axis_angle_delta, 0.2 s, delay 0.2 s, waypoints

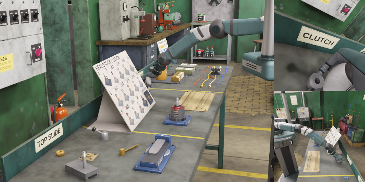R 585 575 11, -10 17 -98, 86 51 0, 19, tips 15 22 124, 15 67 125, 6 44 68. Base. Camera -1414 890 543, 96 -13 -25, -14 -99 -2

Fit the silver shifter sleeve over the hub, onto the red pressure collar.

position: -1.9 -0.3 5.3; rotation: -0.14 0.25 0.96 0.7; gripper: 0.4; thumb: 0.1 0.7 -0.1; index: 0.1 -0.6 -0.1; middle: 0.0 0.0 -0.2
base: 0.0 0.0 0.0
